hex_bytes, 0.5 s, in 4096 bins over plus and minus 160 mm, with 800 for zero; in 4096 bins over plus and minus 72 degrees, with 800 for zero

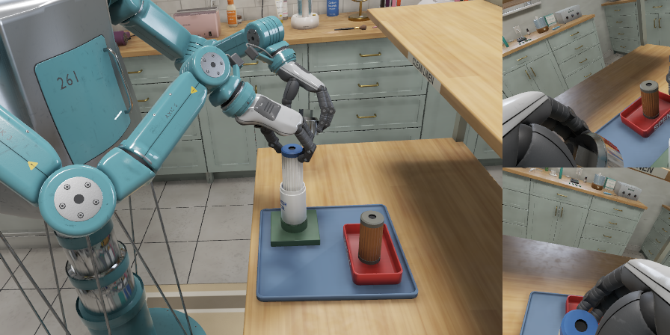R 42 374 679, 19 92 35, 88 0 -48, 34, tips 15 23 124, 21 72 125, 3 71 125. L 83 387 807, -12 92 -38, -96 0 30, 50, tips 15 -14 124, 21 -78 125, 4 -79 126. Base. Camera 1378, -5 51 86, 100 9 0

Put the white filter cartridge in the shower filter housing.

6F780CA41800800800CD7800800800800800800800800800800800800800800800A20800800800800800800800800800800800800
